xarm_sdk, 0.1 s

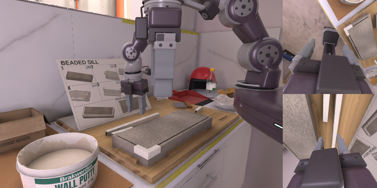R 458 -271 96, -9 -14 -99, 85 -53 0, 45. L 405 83 257, 0 0 -100, 0 -100 0, 94. Base. Camera 440 421 312, 0 -98 -22, -100 0 1
right.set_servo_cartesian([457.8, -271.5, 96.2, 180.0, 9.7, 58.1])
right.set_gripper_position(405)
left.set_servo_cartesian([405.4, 82.9, 256.7, -180.0, 0.1, 0.0])
left.set_gripper_position(850)
base.move(0.0, 0.0, 0.0)

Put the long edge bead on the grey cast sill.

right.set_servo_cartesian([460.1, -297.6, 86.0, 179.5, 13.0, 48.0])
left.set_servo_cartesian([405.4, 82.9, 256.6, -180.0, 0.1, 0.0])
base.move(0.1, 0.0, 0.0)
